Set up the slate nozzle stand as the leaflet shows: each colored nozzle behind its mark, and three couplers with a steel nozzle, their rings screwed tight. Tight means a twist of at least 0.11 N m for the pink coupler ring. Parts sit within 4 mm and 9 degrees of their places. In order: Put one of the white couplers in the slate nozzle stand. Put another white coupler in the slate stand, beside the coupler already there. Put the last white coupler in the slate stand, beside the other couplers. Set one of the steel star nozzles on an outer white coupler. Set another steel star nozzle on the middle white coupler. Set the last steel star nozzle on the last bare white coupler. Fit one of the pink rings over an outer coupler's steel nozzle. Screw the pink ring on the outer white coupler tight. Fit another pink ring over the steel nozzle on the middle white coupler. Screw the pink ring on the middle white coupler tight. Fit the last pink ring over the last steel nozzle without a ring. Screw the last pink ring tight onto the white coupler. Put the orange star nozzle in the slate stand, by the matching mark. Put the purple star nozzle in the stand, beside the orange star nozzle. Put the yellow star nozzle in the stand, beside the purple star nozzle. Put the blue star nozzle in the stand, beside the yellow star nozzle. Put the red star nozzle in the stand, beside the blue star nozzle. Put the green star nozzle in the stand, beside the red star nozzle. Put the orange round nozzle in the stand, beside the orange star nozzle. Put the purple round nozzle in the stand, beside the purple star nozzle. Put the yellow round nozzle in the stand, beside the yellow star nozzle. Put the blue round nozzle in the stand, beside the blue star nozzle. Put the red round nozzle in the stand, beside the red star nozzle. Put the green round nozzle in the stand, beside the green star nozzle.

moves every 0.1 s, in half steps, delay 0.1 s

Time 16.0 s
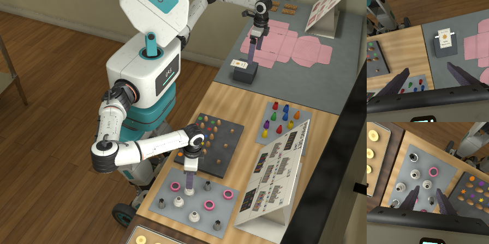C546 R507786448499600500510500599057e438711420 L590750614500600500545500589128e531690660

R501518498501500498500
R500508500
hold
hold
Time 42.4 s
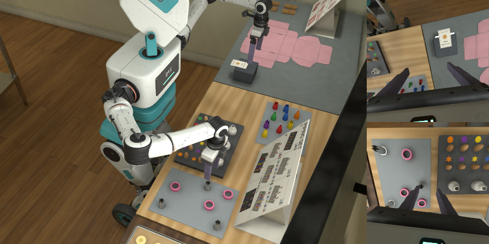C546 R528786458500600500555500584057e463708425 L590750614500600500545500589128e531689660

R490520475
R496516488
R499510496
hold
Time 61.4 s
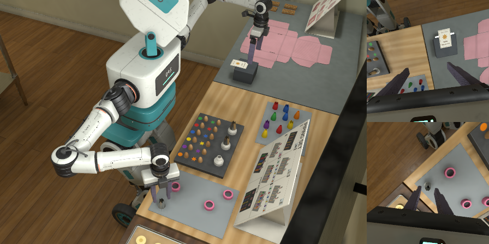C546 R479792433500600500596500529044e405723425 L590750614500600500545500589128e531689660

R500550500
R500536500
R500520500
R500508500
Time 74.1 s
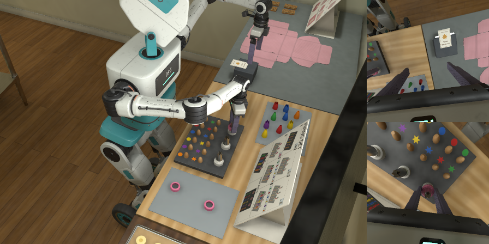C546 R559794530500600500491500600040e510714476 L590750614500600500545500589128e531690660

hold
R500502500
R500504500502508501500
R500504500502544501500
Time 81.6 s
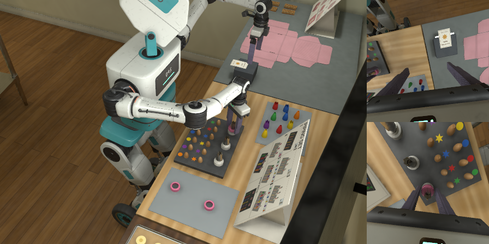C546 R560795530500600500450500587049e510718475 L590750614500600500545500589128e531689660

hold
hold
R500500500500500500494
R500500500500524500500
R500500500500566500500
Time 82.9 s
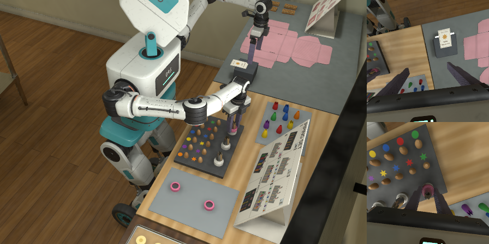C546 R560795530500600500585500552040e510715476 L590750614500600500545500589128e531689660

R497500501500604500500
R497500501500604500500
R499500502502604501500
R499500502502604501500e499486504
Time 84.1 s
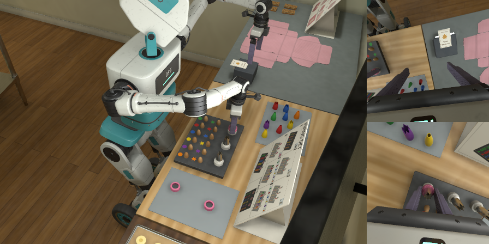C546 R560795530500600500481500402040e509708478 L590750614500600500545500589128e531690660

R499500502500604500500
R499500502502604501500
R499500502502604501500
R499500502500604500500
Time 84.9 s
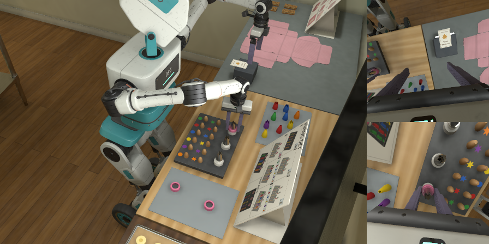C546 R560795530500600500404500530040e508700483 L590750614500600500545500589128e531689660

hold
hold
R499500502499500502510
R499500502499500502509
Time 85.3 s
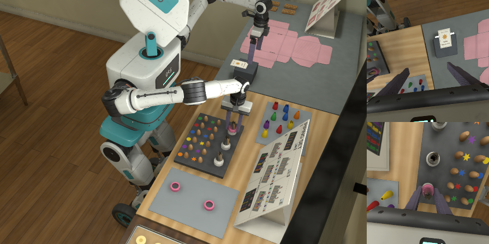C546 R560795530501600500408501539040e508699483 L590750614500600500545500589128e531689660

R497500501502498501500
hold
R501500498500492500500
R503500499500454500500
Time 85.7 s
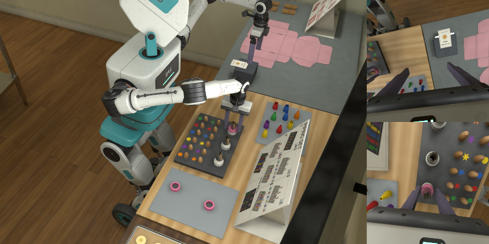C546 R559796530500600500407500538049e508699483 L590750614500600500545500589128e531689660

R503500499500416500500
R501500498500400500500
R500500500500396500500
R500500500500396500500e501512492
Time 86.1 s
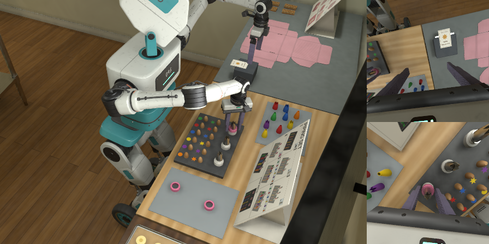C546 R559795530500600500403500476049e509702481 L590750614500600500545500589128e531689660

R500500500500396500500
R500500500500396500500
R500500500502396501500
R501500498500396500500
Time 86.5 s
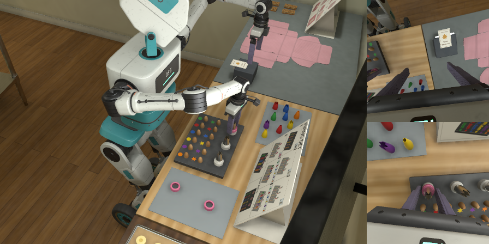C546 R559795530500600500442500419049e509706480 L590750614500600500545500589128e531690660

R501502498500396500500
R500500500500396500500
R500500500500396500500
R499500502502396501500
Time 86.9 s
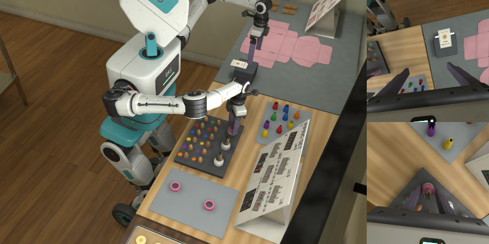C546 R560795530500600500528500404049e510709478 L590750614500600500545500589128e531690660

R500500500502396501500
R500500500500396500500
R500500500500396500500
R500500500500396500500e501504498
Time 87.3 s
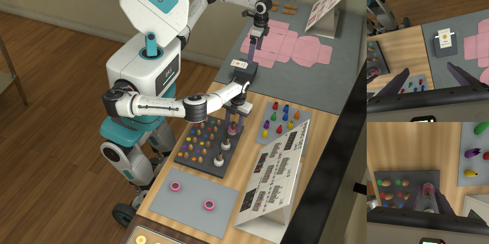C546 R560795530500600500584500445049e510712476 L590750614500600500545500589128e531690660

R501500498500396500500
R500500500500396500500
R500502500502396501500
R500500500500396500500
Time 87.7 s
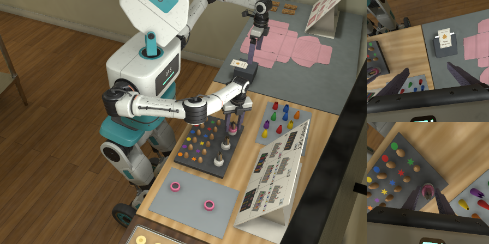C546 R559795530500600500595500532049e510714476 L590750614500600500545500589128e531689660

R500500500500396500500
R499500502500396500500
R500500500500396500500
R500500500500396500500
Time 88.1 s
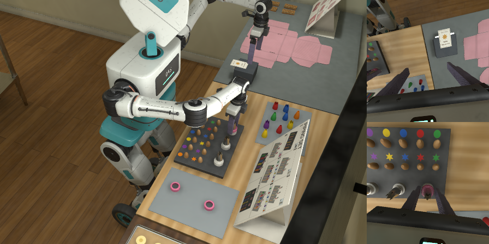C546 R559795530500600500542500591049e510716475 L590750614500600500545500589128e531689660

R500500500500396500500
R500500500500396500500
R500500500500402500500
R500500500500440500500
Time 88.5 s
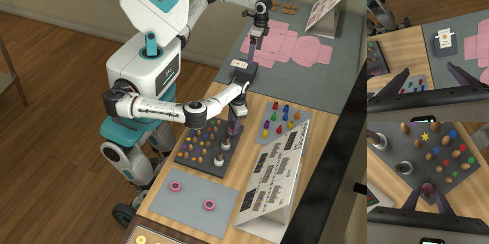C546 R559795530500600500464500593049e510718474 L590750614500600500545500589128e531689660

hold
hold
hold
R500500500500500500486
hold
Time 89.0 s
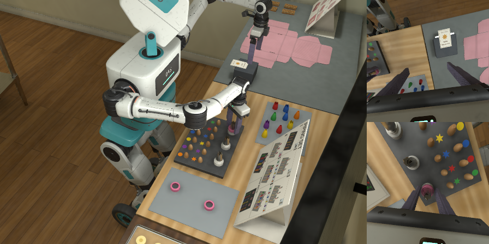C546 R559795530500600500449500586049e510719474 L590750614500600500545500589128e531689660

hold
hold
hold
hold
R499500502500524500500
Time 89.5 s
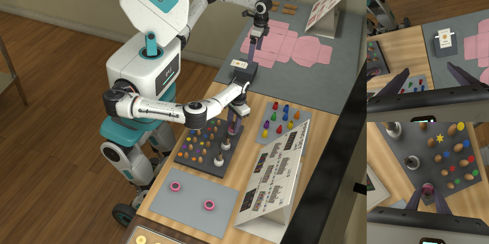C546 R560795530500600500449500586039e510719474 L590750614500600500545500589128e531689660

R499500502500566500495
R499500502500594500500e501488504
R500502500500602500500
R500502500500604500500
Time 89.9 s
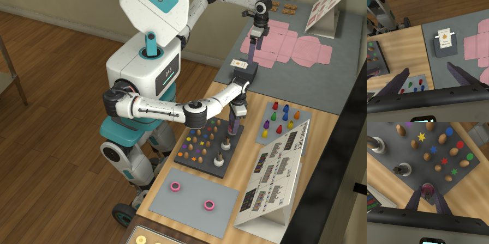C546 R560795530500600500490500599039e510717475 L590750614500600500545500589128e531690660

R500502500500604500500
R500502500500604500500
R500502500500606500500
R500502500500606500500
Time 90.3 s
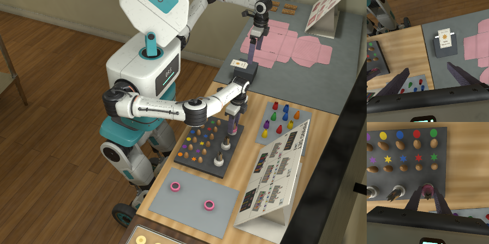C546 R560796530500600500565500576039e510716475 L590750614500600500545500589128e531690660

R500500500500604500500
R500500500500604500500
R498502499500604500500e501488504
R497502501500604500500
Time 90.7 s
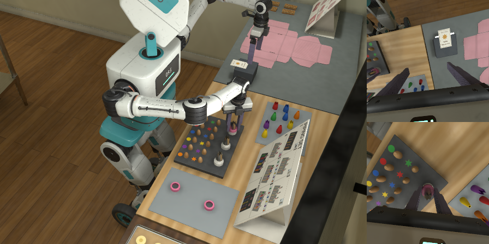C546 R560796530500600500600500506039e510714476 L590750614500600500545500589128e531690660

R497502501500604500500
R497500501500604500500
R497500501502604501500
R497502501501604503500e499484508
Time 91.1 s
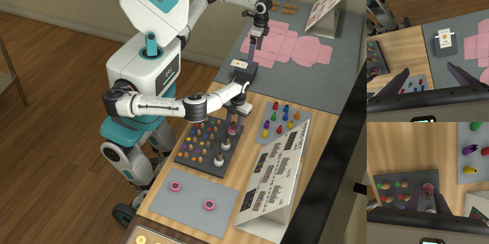C546 R560796530501600500573499432039e510712476 L590750614500600500545500589128e531689660

R497502501499604502500
R497502501500604500500
R497502501500604500500
R497502501499604502500
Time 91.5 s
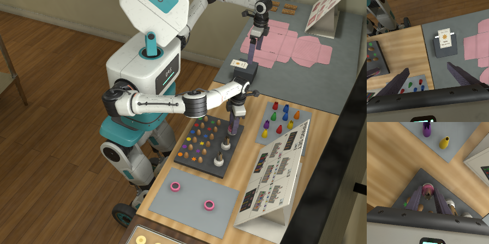C546 R560796530501600500502500400039e509708478 L590750614500600500545500589128e531689660

R497502501499604502500
R497502501500604500500
R497502501500604500500
R499502502500604500500
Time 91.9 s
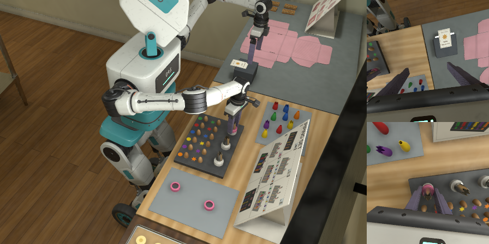C546 R560796530500600500436500423039e509705480 L590750614500600500545500589128e531689660

R499502502500604500500
R499502502500604500500
R499502502500604500500
R499502502500580500500
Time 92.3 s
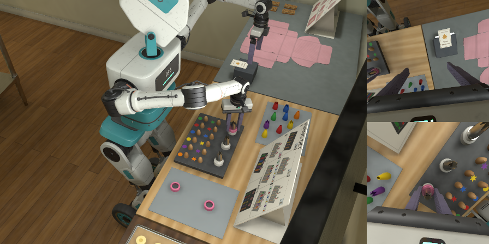C546 R560796530500600500400500502039e509702482 L590750614500600500545500589128e531689660

R499502502500536500500
R499500502500508500500
hold
hold
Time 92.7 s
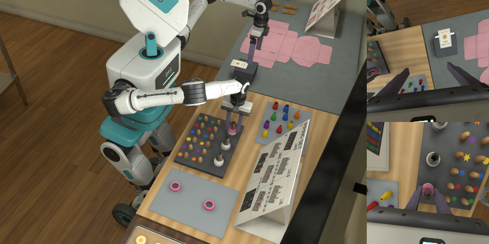C546 R560796530500600500408500538039e508700483 L590750614500600500545500589128e531689660

R499502502500500500510
hold
hold
hold
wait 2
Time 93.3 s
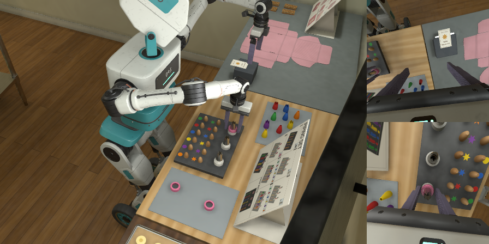C546 R559796530500600500408500538049e508700483 L590750614500600500545500589128e531689660

R501498498502476501500
R500498500502432501500
R500500500500404500500
R501500498500398500500
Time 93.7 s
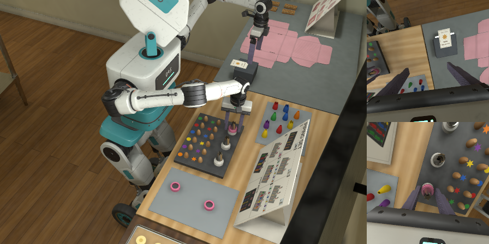C546 R559796530500600500401500515049e509701482 L590750614500600500545500589128e531689660

R501500498500396500500
R500500500500396500500
R500500500500396500500
R502500501501396498500
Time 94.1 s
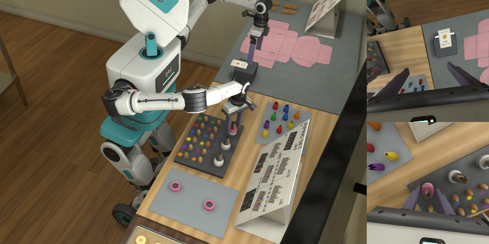C546 R559796530500600500421500439049e509706480 L590750614500600500545500589128e531689660

R500500500500396500500
R500500500500396500500e501510496
R500500500502396501500
R500500500500396500500
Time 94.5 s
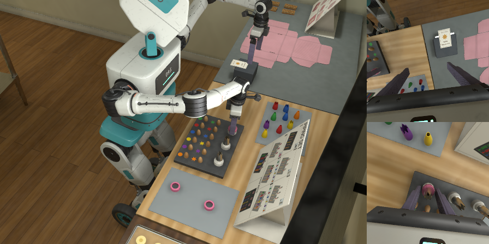C546 R560796530500600500489500401049e510709478 L590750614500600500545500589128e531690660

R500500500500396500500
R500502500500396500500
R500500500502396501500
R500500500502396501500
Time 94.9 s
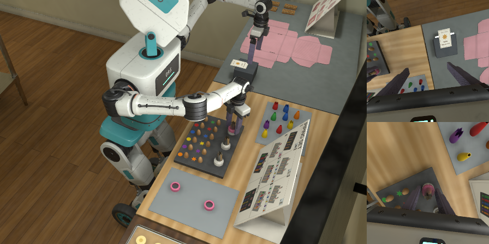C546 R559796530500600500564500423049e510712477 L590750614500600500545500589128e531690660

R500500500500396500500
R500500500500396500500
R500500500500396500500
R500500500500396500500
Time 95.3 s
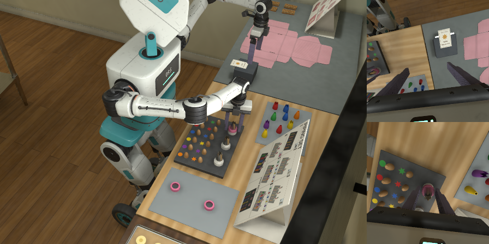C546 R559796530500600500600500493049e510714476 L590750614500600500545500589128e531690660

R500500500500396500500e500502500
R500500500500396500500
R500500500500396500500
R500500500500396500500
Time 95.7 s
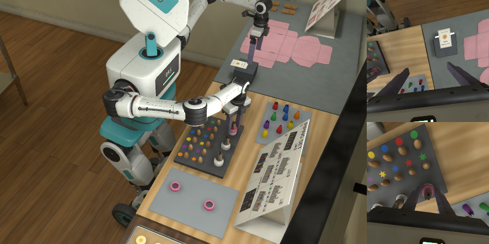C546 R559796530500600500574500567049e510716475 L590750614500600500545500589128e531690660

R500500500500396500500
R500502500500396500500
R500502500500396500500
R500500500500396500500
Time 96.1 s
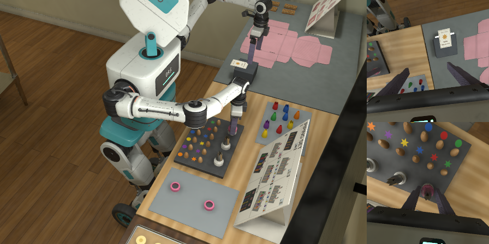C546 R559796530500600500503500600049e510718475 L590750614500600500545500589128e531690660

R500500500500420500500
R500500500500464500500
R500500500500492500500
hold
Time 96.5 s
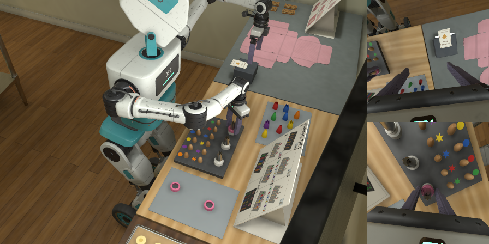C546 R559796530500600500449500586049e510719474 L590750614500600500545500589128e531690660

hold
R500500500500500500486
hold
hold
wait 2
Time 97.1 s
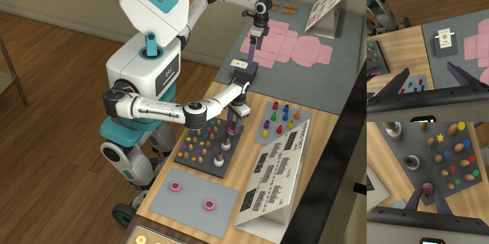C546 R560796530500600500449500586040e510719474 L590750614500600500545500589128e531690660

hold
R499500502500522500494
R499500502500560500500
R500500500500586500500
R500500500500594500500
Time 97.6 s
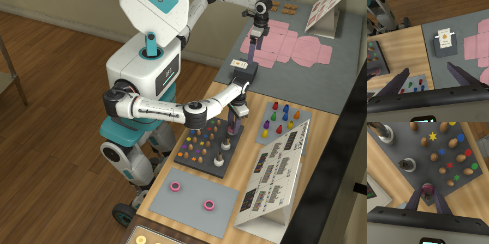C546 R560796530500600500469500595040e510719474 L590750614500600500545500589128e531690660

R500500500500594500500e499488502
R499500502500594500500
R499500502500594500500
R500500500502594501500
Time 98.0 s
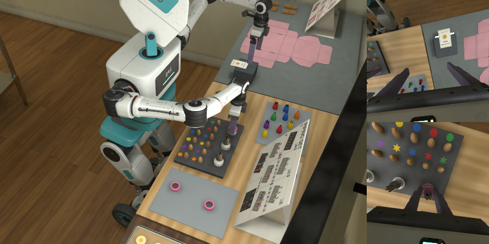C546 R560796530500600500539500592040e510717475 L590750614500600500545500589128e531689660

R500500500502594501500
R499500502500594500500
R499500502500594500500
R499500502500594500500
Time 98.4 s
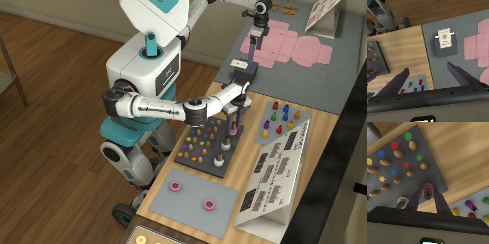C546 R560796530500600500591500542040e510716475 L590750614500600500545500589128e531689660

R498500499500596500500e501488504
R498500499500596500500
R497500501500594500500
R497500501500594500500
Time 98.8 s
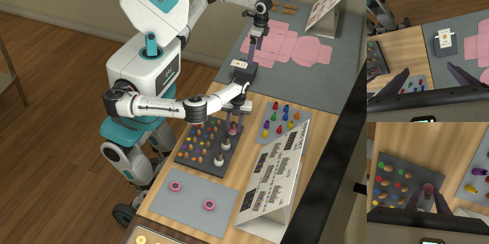C546 R560796530500600500596499471040e510713476 L590750614500600500545500589128e531690660

R498500499500574500500
R498500499501536503500
R498500499501510503500
hold
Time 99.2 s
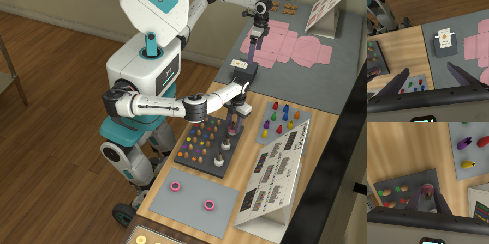C546 R560796530500600500569500428040e510712476 L590750614500600500545500589128e531690660

hold
R496500499500500500518
hold
R496500499499500502500
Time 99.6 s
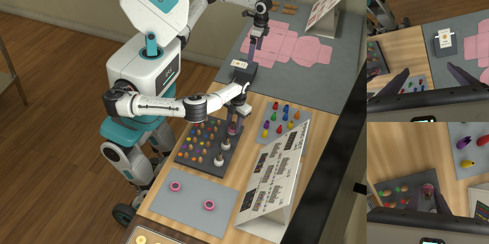C546 R560796530501600500569500428039e510712476 L590750614500600500545500589128e531690660

hold
R500500500
hold
R500490500
